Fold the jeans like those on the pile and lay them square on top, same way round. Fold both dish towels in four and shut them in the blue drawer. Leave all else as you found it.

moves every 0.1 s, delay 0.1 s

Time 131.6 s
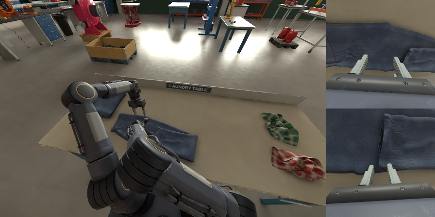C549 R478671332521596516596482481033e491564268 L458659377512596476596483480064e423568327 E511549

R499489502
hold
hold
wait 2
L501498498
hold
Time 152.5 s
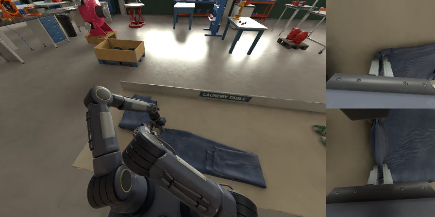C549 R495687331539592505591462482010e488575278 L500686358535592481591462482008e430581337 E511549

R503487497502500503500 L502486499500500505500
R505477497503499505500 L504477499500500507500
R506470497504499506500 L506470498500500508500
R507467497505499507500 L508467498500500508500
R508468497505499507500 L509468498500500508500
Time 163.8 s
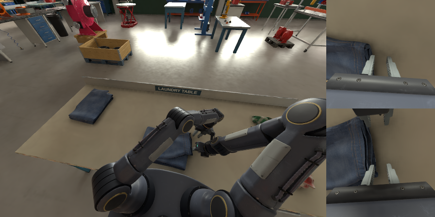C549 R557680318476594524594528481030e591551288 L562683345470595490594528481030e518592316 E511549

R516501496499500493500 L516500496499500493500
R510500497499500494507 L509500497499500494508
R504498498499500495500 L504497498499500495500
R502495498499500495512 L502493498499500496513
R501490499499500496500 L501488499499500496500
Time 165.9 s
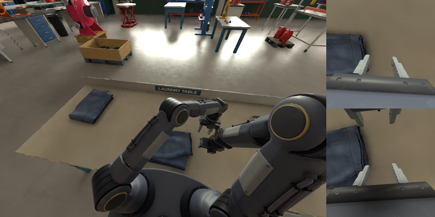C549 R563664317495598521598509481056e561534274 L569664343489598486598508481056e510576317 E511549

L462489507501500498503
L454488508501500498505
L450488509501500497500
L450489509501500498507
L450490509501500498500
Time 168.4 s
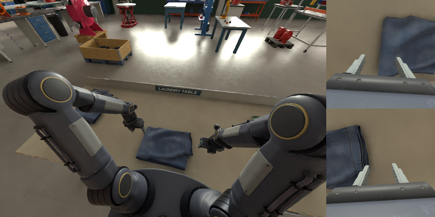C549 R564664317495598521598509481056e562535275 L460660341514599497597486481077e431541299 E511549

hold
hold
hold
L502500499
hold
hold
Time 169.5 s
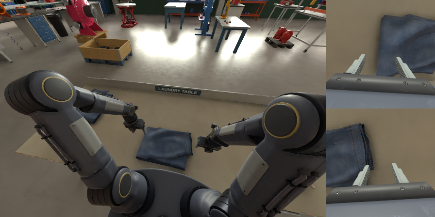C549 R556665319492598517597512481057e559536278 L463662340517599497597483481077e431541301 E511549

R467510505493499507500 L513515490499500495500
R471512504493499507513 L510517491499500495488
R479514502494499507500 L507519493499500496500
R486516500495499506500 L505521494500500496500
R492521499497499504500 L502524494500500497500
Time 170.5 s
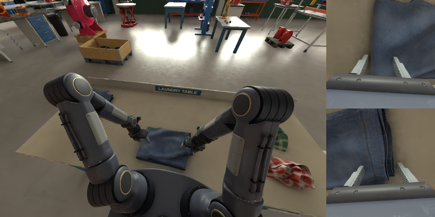C549 R542682320479598504596521481084e561549299 L468682334526596495595474481062e430553317 E511549

hold
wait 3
R502499499
hold
hold
hold
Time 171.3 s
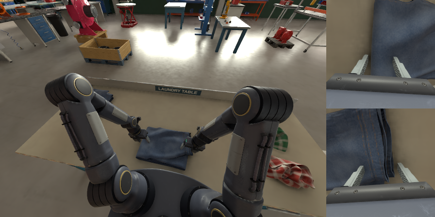C549 R542682320479598504596521481084e562549299 L468682334526597495595474481062e430553317 E511549

hold
R500501499 L501501499
R500502499 L501502499
R500502500 L501502499
R500502500 L501502499
R500502499 L501502499
R499502499 L501502499
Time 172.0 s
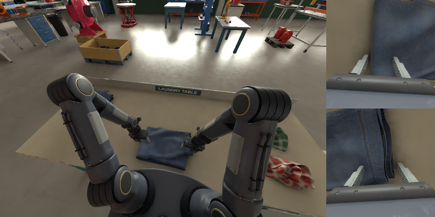C549 R542683321479598504596521481084e562550300 L468683334526596495595474481062e430554318 E511549

R499502499 L501502499
R500502499 L501502499
R500502499
R500502499 L501501499
R500502499 L501502499
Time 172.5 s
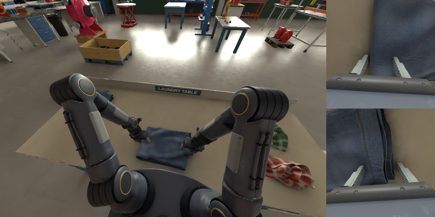C549 R542684320479598504596521481084e562551301 L468684334526597495595474481062e430555319 E511549

R500503499
R499503500 L501501499
R499502500500500500489 L501501499500500500493
R498501499500500501500 L501501499
R497500499500500502484 L502500499500500498489
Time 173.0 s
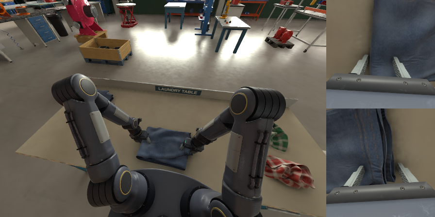C549 R541685321479598504596521481084e563552302 L469685334526596495595474481060e431556320 E511549

R496500499501500502500 L503500499
R497500500501500502490 L502501499500500497496
R498501500501500503500 L503500498499500497500
R498501500500500503496 L503501498499500497496
R498501500500500503500 L504500498500500497500
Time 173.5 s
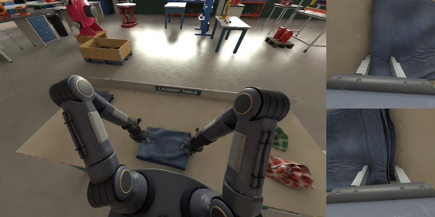C549 R540686321474597505595526481058e568553303 L470685334530595494593469482044e426558320 E511549

R497501500501500502493 L503501498500500497496
R496501500501500503500 L503500498499500497500
R497501500501500504494 L503501499499500496495
R497501500501500504500 L504500499499500495500
R497501500501500504494 L503501498499500495496
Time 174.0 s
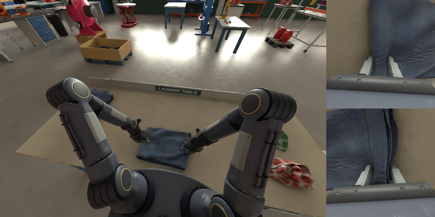C549 R538686321469595506593532481047e574555303 L471686334536593493591463482036e421561320 E511549

R496501500501500505500 L503500498499500495500
R496501500501500506494 L503500499499500494495
R496501500501500507500 L504501499499500493500
R497501500501500507493 L503501498499500493495
R496501500502500508500 L504501498499500495500
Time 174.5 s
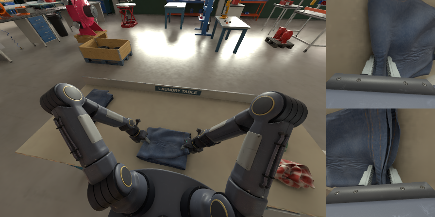C549 R536685322460591508589541482032e586560302 L473686334545589492587454483026e412566318 E511549

R496500499502500508493 L503501498499500496495
R496501499501500506500 L504501498
R497502500501500504490 L503501499500500499491
R496502500501500502490 L503502499
R498502500500500500490 L502502499500500500491
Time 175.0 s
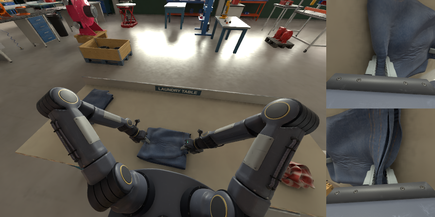C549 R535685322451586510585550483023e596565301 L474686334550586491585450483019e410568318 E511549

R498502499500500500490 L502502499500500500491
R499502499500500500490 L501501498500500500492
R500502499500500500490 L501501498500500501492
R500503499500500499491 L501502499500500501492
R500503499500500499491 L501502499
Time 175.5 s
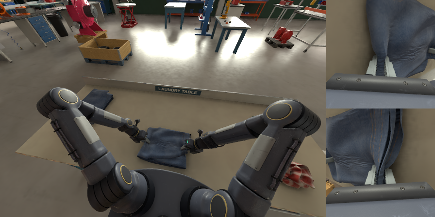C549 R534685322450586510584551483017e596565301 L474686334549586491585450483016e410568318 E511549

R500503499500500499491
hold
R500503499
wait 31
R500502499 L500501499
R500499499 L500498499
R500494499 L500493499
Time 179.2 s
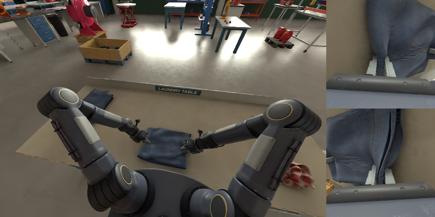C549 R534684322450586510585551483016e595564300 L474685334550586490585450483016e410568318 E511549

R500489499 L500487499
R501484499499500499500 L500482499
R501481499 L500480499
R501480498 L500480498
R501480498 L499480499
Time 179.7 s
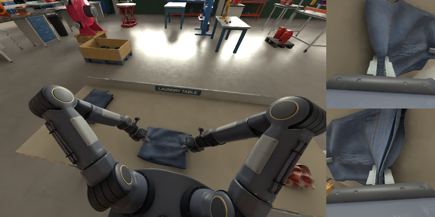C549 R535677322451587509585550483014e590555295 L474678333549587490585450483015e411560312 E511549

R501480499 L499480499
R501480500 L499479500
R501481499500500499500 L499480499
R501485499 L499484499
R502489499 L499489499
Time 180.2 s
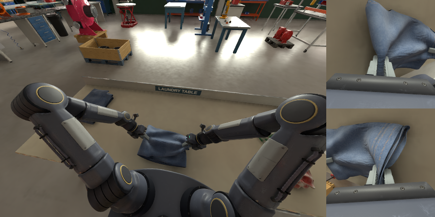C549 R534668322452587509585549483014e585547287 L474668333549587490585450483014e413554305 E511549

R502494499 L499494500
L499497500500500501500
hold
hold
hold
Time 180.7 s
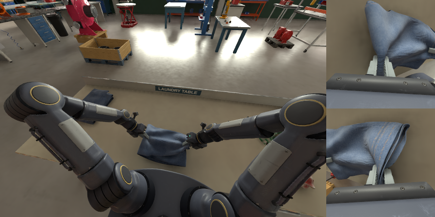C549 R535666322451587509585549483014e584546286 L474666333549587490585450483014e413553304 E511549

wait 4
R507496502500499500500 L504497499500499500500
R513493506500497499500 L509494499500497500500
R520490509500496499500 L515490499500495500500
R523489511500495499500 L519488500501494500500
R526487512501494499500 L522486499501494500500
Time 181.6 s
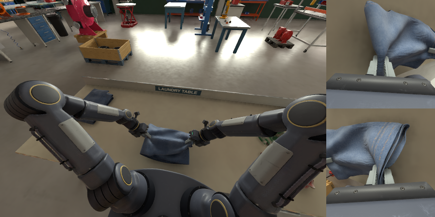C549 R541663325451587506586549487014e585545284 L480663333550586493586450488014e416550303 E511549

R527487512501493499500 L522486499500494501500
R526486512500493499500 L522486499500494500500
R526486513500494499500 L523486500500493500500
R525486513500494498500 L522485499500493500500
R526485513501494498500 L523485499500493500500
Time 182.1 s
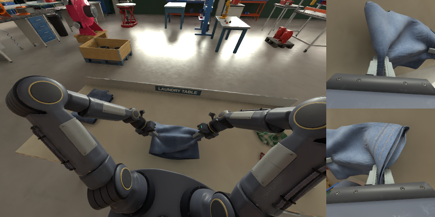C549 R553656332452588501588548497014e586544282 L491656333550587499587450498014e423545302 E511549

R527485513501493499500 L523485499500494500500
R526487513500493499500 L523486499500494500500
R526489514500493499500 L524488499501493500500
R526490514501493498500 L525490499500493500500
R527491514501493499500 L526491499500493500500
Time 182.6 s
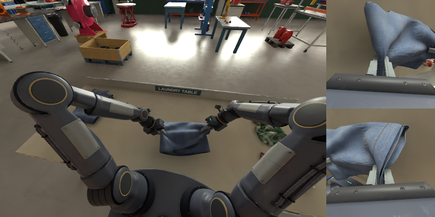C549 R565650339454588495588547508014e588546283 L504650333550587504586450508014e431541301 E511549

R528492515501493499500 L527492499500493500500
R528494516501493499500 L527494498500492500500
R527496515501493498500 L527496499500492500500
R528498515501492498500 L528497499500493501500
R528499516501492498500 L529498499500493501500
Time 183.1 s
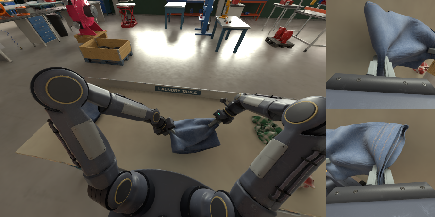C549 R579648347456589490587545519014e591551289 L518648333549587510585450519014e444539301 E511549

R528499516501492498500 L530499499501492500500
R527499516501493499500 L529499499501492500500
R527499515501493499500 L529499499500492500500
R527499516501492498500 L529499498500492500500
R526499515501492498500 L529499499500493500500
